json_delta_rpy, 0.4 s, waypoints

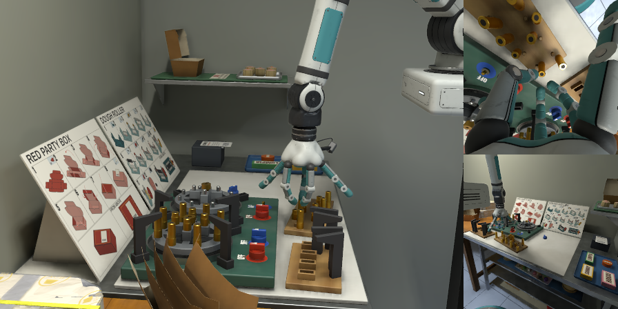R 439 155 103, 0 -1 -100, 24 97 0, 24, tips 0 -20 147, 113 -37 129, 11 16 146, -12 16 147, -108 -35 134. Base. Camera 497 1464 525, 9 -97 -24, -100 -9 2

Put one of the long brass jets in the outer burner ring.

{"arm": {"position": {"x": -2.1, "y": 0.8, "z": -11.0}, "rotation": {"roll": 0.0, "pitch": 0.3, "yaw": -0.4}, "thumb": {"thumb_x": 0.0, "thumb_y": -0.1, "thumb_z": 0.0}, "index": {"index_x": -0.8, "index_y": 0.3, "index_z": 0.7}, "middle": {"middle_x": 0.2, "middle_y": 0.1, "middle_z": 0.0}, "ring": {"ring_x": 0.4, "ring_y": -0.1, "ring_z": 0.0}, "little": {"little_x": -6.1, "little_y": -2.0, "little_z": -6.1}}, "base": {"forward": 0.0, "left": 0.1, "turn_left": 0.0}}
